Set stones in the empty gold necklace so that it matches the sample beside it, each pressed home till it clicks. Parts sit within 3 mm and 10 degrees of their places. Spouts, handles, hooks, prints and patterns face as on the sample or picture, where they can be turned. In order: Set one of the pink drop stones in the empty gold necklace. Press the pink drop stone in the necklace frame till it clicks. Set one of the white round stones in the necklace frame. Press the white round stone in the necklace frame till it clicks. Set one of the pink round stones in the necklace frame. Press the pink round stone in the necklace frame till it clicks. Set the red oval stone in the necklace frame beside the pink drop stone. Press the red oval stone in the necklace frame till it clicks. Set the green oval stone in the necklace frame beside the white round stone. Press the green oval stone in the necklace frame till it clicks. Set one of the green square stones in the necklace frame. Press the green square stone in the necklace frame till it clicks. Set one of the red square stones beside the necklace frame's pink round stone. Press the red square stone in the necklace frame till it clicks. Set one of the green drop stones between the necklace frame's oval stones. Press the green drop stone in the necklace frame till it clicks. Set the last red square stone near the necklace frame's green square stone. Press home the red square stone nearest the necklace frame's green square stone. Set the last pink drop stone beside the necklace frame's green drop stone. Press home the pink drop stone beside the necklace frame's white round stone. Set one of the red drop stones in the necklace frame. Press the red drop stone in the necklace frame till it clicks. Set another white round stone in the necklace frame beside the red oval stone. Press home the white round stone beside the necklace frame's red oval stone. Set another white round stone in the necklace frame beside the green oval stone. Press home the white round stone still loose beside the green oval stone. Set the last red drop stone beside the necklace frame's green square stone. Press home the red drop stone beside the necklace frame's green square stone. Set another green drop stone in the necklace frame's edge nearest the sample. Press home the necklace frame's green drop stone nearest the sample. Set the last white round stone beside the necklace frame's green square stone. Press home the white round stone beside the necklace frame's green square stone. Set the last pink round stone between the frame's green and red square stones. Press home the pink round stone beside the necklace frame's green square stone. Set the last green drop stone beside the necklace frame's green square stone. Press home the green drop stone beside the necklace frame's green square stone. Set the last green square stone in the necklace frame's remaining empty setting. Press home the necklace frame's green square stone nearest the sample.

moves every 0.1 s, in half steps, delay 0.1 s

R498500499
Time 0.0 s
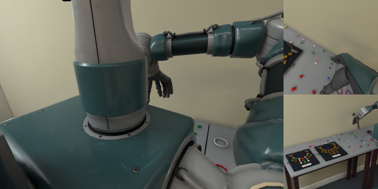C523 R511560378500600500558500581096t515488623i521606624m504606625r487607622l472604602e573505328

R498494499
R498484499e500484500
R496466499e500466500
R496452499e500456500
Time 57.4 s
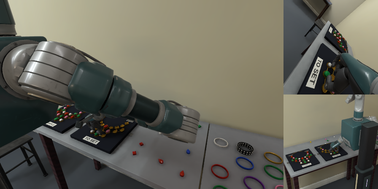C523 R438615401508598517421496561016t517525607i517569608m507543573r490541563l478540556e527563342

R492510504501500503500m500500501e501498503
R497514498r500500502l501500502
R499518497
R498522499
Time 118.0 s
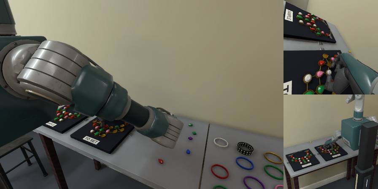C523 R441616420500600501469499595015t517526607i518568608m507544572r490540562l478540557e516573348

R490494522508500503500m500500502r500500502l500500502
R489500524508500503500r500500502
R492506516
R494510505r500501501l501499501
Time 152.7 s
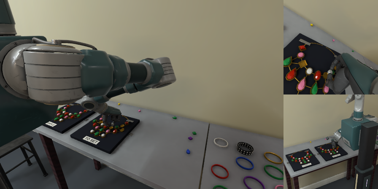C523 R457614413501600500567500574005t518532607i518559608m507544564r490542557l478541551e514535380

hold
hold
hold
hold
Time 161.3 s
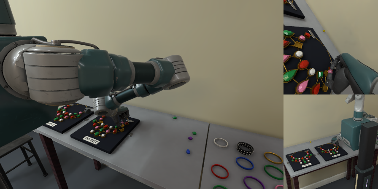C523 R471614417527596508521486597005t518532607i518559608m507545563r490542556l478541551e524532371

hold
hold
R498508499499500502500
R498516499
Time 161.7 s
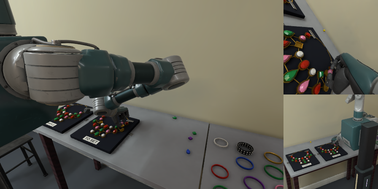C523 R470614416527596508521486597005t518532607i518559608m507545563r490542556l478541551e523532372

R498518499e496506502
R498512499
R497506501
R497502498
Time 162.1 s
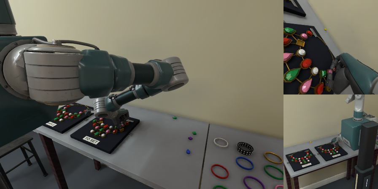C523 R470617417526596507522487597005t518532606i518560608m507545563r490542556l478541551e523534372

hold
hold
R497502498t500503498i501494497
R497504498t500501499i500498499
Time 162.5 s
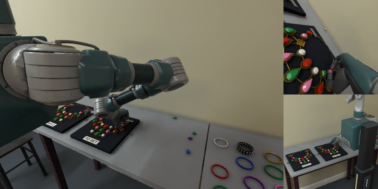C523 R470617416526596507522487597005t518533606i518560608m507545563r490542556l478541551e523534372

Rt500499500i500501500
Rt500498500i500501500
Rt500497500i500502500
R498498499t500497500i500503500
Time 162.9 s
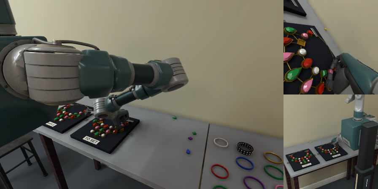C523 R470618416526596507522487597007t518531606i518561608m507545563r490542556l478541551e523534372

R498492499499500502500t500494501i499507500m500499502r500499501l500499501
R499484502498498503500t500496501m500499506r500497503l501498503
R502482508497498505500m500498507r500499506l501498505
R503484517494498508500m500499507r500500505
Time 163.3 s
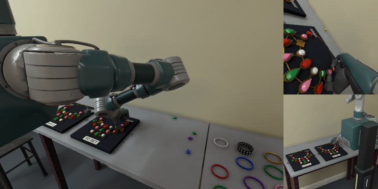C523 R470616416525597506521488597015t517526607i517568608m507544567r490540559l479540553e524533371

R505490525493498510500m499500505r500499503
R505496528494498508500m499501504r500500502l500500502
R504504519497500505500r500500502
R500510507r500500502l500500502
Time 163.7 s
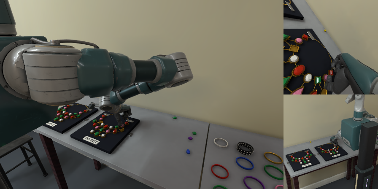C523 R471615421519598502521494598015t518526607i517568608m506543573r490540563l479539557e526530369

R498514499r500500502e499504502
R497516498r500500502l501500502e498504503
R498520499
R500522500500500500500
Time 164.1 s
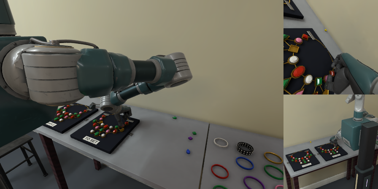C523 R471616422518598502521494598014t517527605i517569608m506544574r490540566l479539559e525530370

R501520498t501498502
Rt502498503
Rt502497504
Rt502497505
R503514499t503493506i500503500
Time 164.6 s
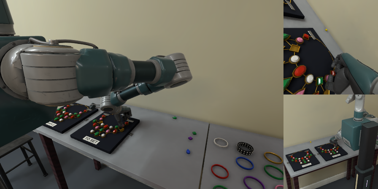C523 R471617421518598502521495598014t516527603i517569608m506544574r490540566l479539560e525530370

R503494499t503491506i500503499
R507476500501502498500t503491506
R528474505502512504500t502492504
R557480512504524508500t500499500e525484466
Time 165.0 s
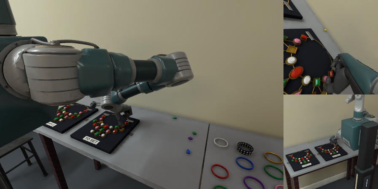C523 R472614422518598501522495598023t518519609i517571607m506544574r490540566l479539560e526529369

R594492522504538515500t499503497e534486450
R618498529505546518500t498504497e538486441
R632498534506552519500
R632498534509552518500
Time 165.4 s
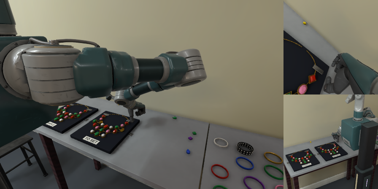C523 R492613427507600501548496588021t517521607i517571607m506544574r490540566l479539560e533526360

R630500533509552518500e520504456
R630502530512552518500e514500469
R630506533514552515500
R627514531515552513500
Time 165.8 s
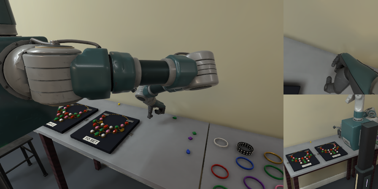C523 R519614434495600508577499564021t517522606i517571607m506544574r490540566l479539560e537526351

R616522528514546512500
R600524524513540509500
R573520518511530505500
R547516510508520503500e493512510
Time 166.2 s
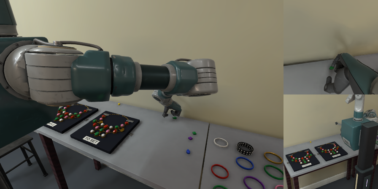C523 R541618440492598519593501537021t517522606i517571607m506544574r490540566l479539560e537531349

R521506505504510501500
hold
hold
R497500498
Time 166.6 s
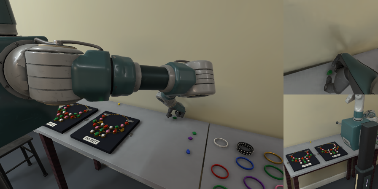C523 R546619441492597522595501531021t517522606i517571607m506544574r490540566l479539560e536532350

hold
hold
R498510499501502498500
R498522499
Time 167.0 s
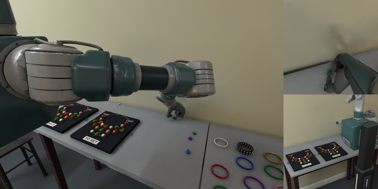C523 R546620441492597522595500531021t517522606i517571607m506544574r490540566l479539560e536532350

R497522498
R496514499
R494504498
R492500497
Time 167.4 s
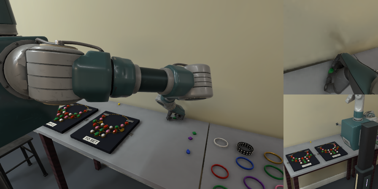C523 R546624441493597522595500530021t517522606i517571607m506544574r490540566l479539560e535535351

R489498495
R483498493
R480498494
R480498494
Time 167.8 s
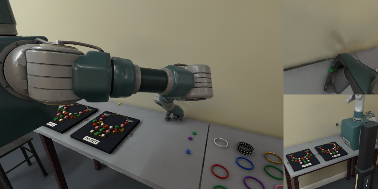C523 R544624440493597523595500530021t517522606i517571607m506544574r490540566l479539560e536535351

R480500494
R482498495
R491494496
R498490499
